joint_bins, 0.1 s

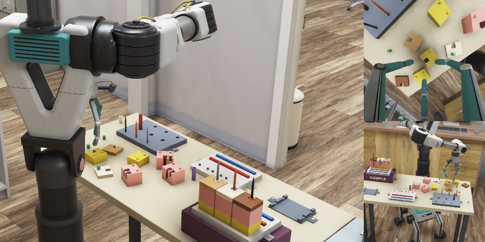R joints 88 16 -108 100 -96 72 99, 392 54 74, 0 -1 -100, -97 23 0, 68, tips 0 -41 200, 35 20 199, -35 20 199. Torso joints 467. Base. Camera -1150 -524 902, 89 16 -42, 19 -98 3

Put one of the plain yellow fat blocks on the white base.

125 123 128 123 126 127 129 100 128 128 128 128 128 128 128 128 128 128 128 128 128
